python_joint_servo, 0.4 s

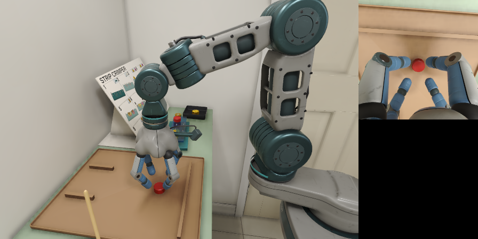R joints 11 -23 -1 120 0 61 -39, 517 33 853, 0 0 -100, 62 78 0, 49, tips 0 -34 158, 34 0 157, 0 34 158, -34 0 158. Torso joints 448. Base. Camera 377 440 1232, 18 -88 -44, -98 -20 0
arm.servo_j([0.187, -0.399, -0.009, 2.087, -0.002, 1.067, -0.686])
arm.gripper.move(0.049)
arm.move_thumb(0.000, -0.034, 0.158)
arm.move_index(0.034, 0.000, 0.157)
arm.move_middle(0.000, 0.034, 0.158)
arm.move_ring(-0.034, 0.000, 0.158)
torso.move(0.448)
base.move(0.000, 0.000, 0.000)

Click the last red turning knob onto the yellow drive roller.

arm.servo_j([0.189, -0.398, -0.003, 2.093, -0.008, 1.054, -0.687])
arm.move_thumb(0.000, -0.034, 0.157)
arm.move_middle(0.000, 0.035, 0.158)
